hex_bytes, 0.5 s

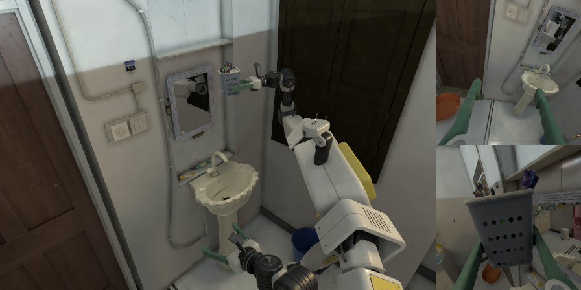R 44 481 1373, -98 4 -21, -21 4 98, 96. L -28 759 598, -53 37 76, 79 -12 61, 124. Camera 2024, -3 53 85, 100 5 0

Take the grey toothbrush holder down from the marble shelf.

5A96ED8809D07E67F24D387A9E2A58696807887000
